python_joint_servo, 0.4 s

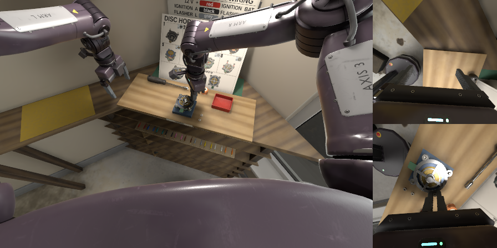R joints 108 10 -129 76 -59 26 -127, 566 -78 77, 0 0 -100, 97 24 0, 9. L joints 108 22 -130 61 -68 30 15, 625 248 114, 0 0 -100, 92 -39 0, 110. Torso joints 756. Base. Camera 125 -5 590, 50 -5 -86, -9 -100 0
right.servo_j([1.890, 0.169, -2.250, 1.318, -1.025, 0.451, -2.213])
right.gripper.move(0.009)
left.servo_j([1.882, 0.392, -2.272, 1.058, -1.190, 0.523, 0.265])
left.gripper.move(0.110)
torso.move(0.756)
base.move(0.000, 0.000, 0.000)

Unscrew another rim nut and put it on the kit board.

right.servo_j([1.931, 0.143, -2.323, 1.335, -0.948, 0.497, -2.755])
right.gripper.move(0.024)
left.servo_j([1.883, 0.391, -2.272, 1.057, -1.191, 0.524, 0.264])
